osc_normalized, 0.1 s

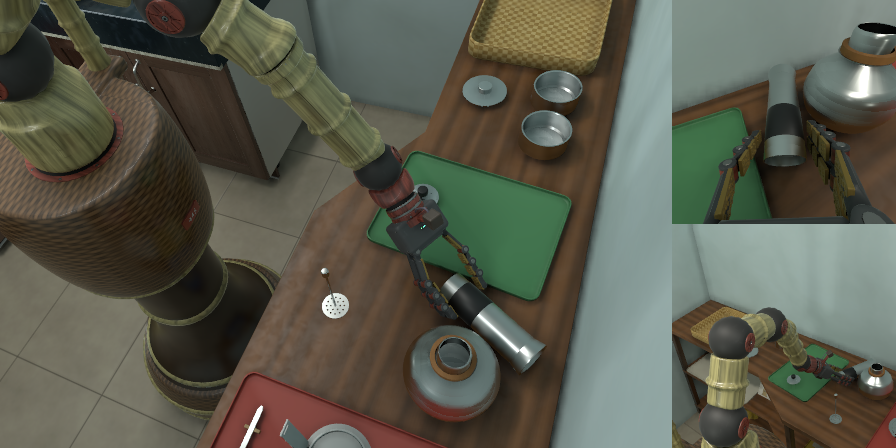R 752 -11 37, 64 -42 -64, -54 -84 1, 73. Base. Camera 766 -427 930, -27 47 -84, 94 31 -13

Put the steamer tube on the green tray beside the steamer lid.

[-0.003, 0.001, -0.001, 0.000, 0.000, 0.000, 0.25, 0.000, 0.000, 0.000]
